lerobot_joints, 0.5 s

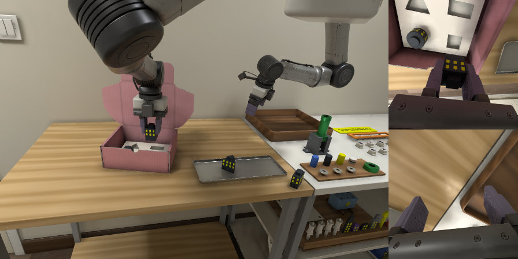R joints -17 27 -45 131 -11 -99 49, 200 -157 947, 22 -17 -96, -2 -99 17, 94. L joints 44 50 -84 105 53 -70 -1, 399 253 935, 0 0 -100, -88 -48 0, 33. Torso joints 648. Base. Camera -59 746 1239, 47 -78 -41, -84 -54 5
{"right_j1.pos": -17.2, "right_j2.pos": 26.5, "right_j3.pos": -45.4, "right_j4.pos": 130.5, "right_j5.pos": -11.0, "right_j6.pos": -99.3, "right_j7.pos": 49.1, "right_grip.pos": 100, "left_j1.pos": 44.0, "left_j2.pos": 49.7, "left_j3.pos": -84.2, "left_j4.pos": 104.5, "left_j5.pos": 52.7, "left_j6.pos": -69.7, "left_j7.pos": -1.2, "left_grip.pos": 35, "t1.pos": 648.1, "forward.pos": 0.0, "left.pos": 0.0, "turn_left.pos": 0.0}

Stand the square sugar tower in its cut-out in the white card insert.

{"right_j1.pos": -17.2, "right_j2.pos": 26.5, "right_j3.pos": -45.4, "right_j4.pos": 130.5, "right_j5.pos": -11.0, "right_j6.pos": -99.3, "right_j7.pos": 49.1, "right_grip.pos": 100, "left_j1.pos": 41.9, "left_j2.pos": 46.3, "left_j3.pos": -85.2, "left_j4.pos": 98.1, "left_j5.pos": 51.0, "left_j6.pos": -66.2, "left_j7.pos": -2.3, "left_grip.pos": 29, "t1.pos": 647.9, "forward.pos": -0.1, "left.pos": 0.0, "turn_left.pos": 0.0}
